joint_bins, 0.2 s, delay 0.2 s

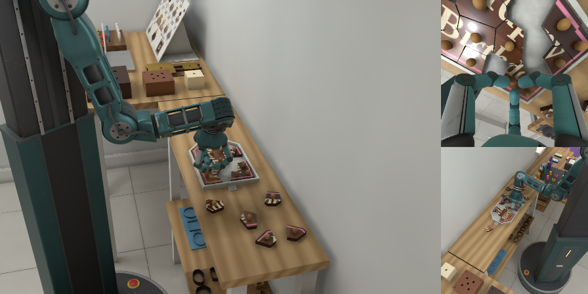R joints -58 9 89 40 -102 89, 202 327 27, 0 0 -100, 92 -40 0, 17, tips 0 -18 136, 14 8 136, -14 8 136. Torso joints 812. Base. Camera 1023 -498 856, -58 61 -54, 71 70 3

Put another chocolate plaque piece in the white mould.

156 132 123 127 139 140 48 128 128 129 128 128 128 128 128 128 128 128 128 128
